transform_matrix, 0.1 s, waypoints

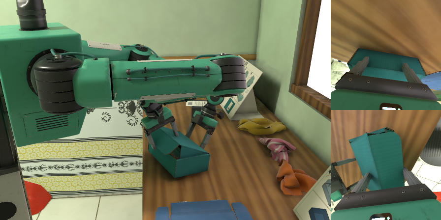R 454 -11 120, 30 0 -95, -95 -1 -30, 93. L 604 5 65, -48 -1 -88, 2 -100 0, 99. Base. Camera -16 -949 674, 42 83 -38, 89 -46 -1
right matrix: 0.014 -0.953 0.302 0.454 -1.000 -0.013 0.004 -0.011 0.000 -0.302 -0.953 0.120; gripper: 0.093
left matrix: 0.879 0.019 -0.477 0.604 0.016 -1.000 -0.011 0.005 -0.477 0.002 -0.879 0.065; gripper: 0.099
base: 0.000 0.000 0.000

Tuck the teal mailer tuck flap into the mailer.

right matrix: 0.007 -0.968 0.250 0.489 -1.000 -0.007 0.000 -0.012 0.002 -0.250 -0.968 0.106; gripper: 0.091
left matrix: 0.870 0.028 -0.492 0.594 0.023 -1.000 -0.016 0.002 -0.492 0.003 -0.871 0.063
base: 0.000 0.000 0.001
